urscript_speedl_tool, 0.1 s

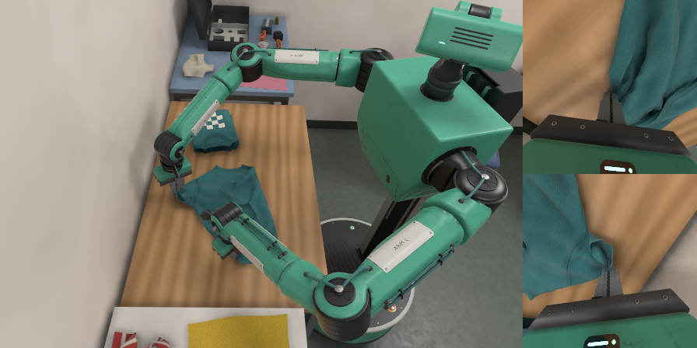R -246 961 736, -5 100 -2, -82 -5 -57, 3. L -33 982 511, 6 100 4, 72 -7 69, 2. Base. Camera 999, 4 76 65, 100 -5 0

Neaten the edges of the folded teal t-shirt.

speedl(in_tool([0.000, 0.000, 0.000, 0.00, 0.00, 0.00]), a=5) # right
rq_move(254) # right
speedl(in_tool([0.000, 0.000, 0.000, 0.00, 0.00, 0.00]), a=5) # left
rq_move(255) # left
set_base([0.000, 0.000, 0.00])
